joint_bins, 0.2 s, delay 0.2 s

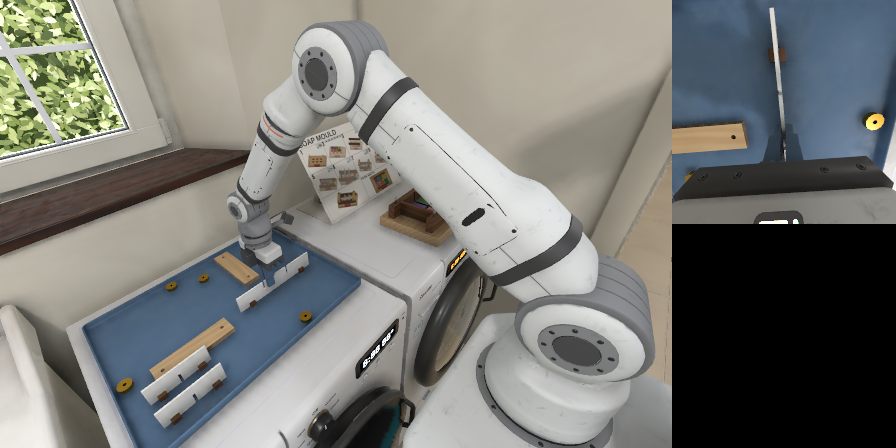R joints -9 46 94 0 40 97, 631 86 893, -1 0 -100, -100 -3 1, 4. Torso joints 559. Base. Camera 78 351 1424, 61 -57 -54, -71 -70 -7

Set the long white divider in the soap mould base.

128 124 128 128 131 128 0 128 128 128 128
